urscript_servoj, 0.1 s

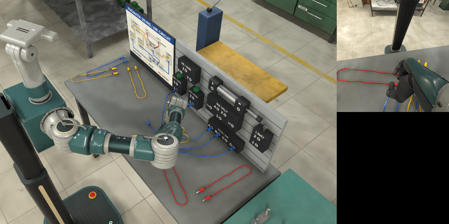R joints 87 49 -105 94 -76 96 88, 435 -254 90, 1 -47 -88, -80 53 -29, 11, tips 17 29 106, 17 65 108, 6 43 74, -10 40 66, -21 39 59. Torso joints 680. Base. Camera -75 -921 1277, 41 53 -74, 79 -61 0
servoj([1.5192, 0.8593, -1.8304, 1.6471, -1.3269, 1.6699, 1.5388])
rq_move(226)
set_thumb([0.017, 0.029, 0.106])
set_index([0.017, 0.065, 0.108])
set_middle([0.006, 0.043, 0.074])
set_ring([-0.010, 0.040, 0.066])
set_little([-0.021, 0.039, 0.059])
set_torso([0.680])
set_base([0.000, 0.000, 0.0000])

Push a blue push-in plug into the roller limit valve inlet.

servoj([1.4978, 0.8589, -1.8039, 1.6191, -1.2534, 1.6277, 1.6917])
set_middle([0.006, 0.044, 0.074])
